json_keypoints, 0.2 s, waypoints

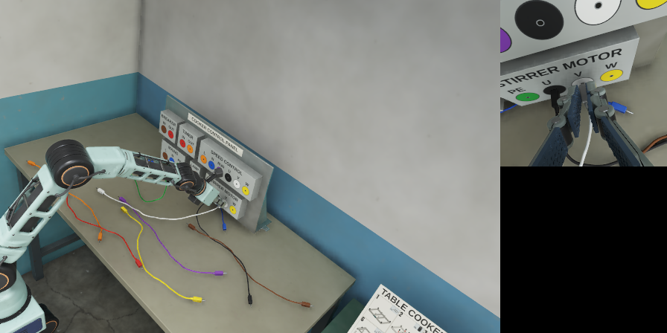R 727 -131 94, 70 0 -71, 0 -100 0, 10. Base. Camera -175 -845 1072, 68 47 -57, 66 -72 20
{"arm": {"points": [643.1, -130.5, 179.6, 727.4, -115.9, 94.1, 727.4, -146.0, 94.3]}, "base": [0.0, 0.0, 0.000]}

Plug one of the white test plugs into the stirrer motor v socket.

{"arm": {"points": [656.2, -129.4, 174.6, 743.5, -119.8, 92.1, 743.5, -140.2, 92.3]}, "base": [0.2, 0.0, 0.000]}
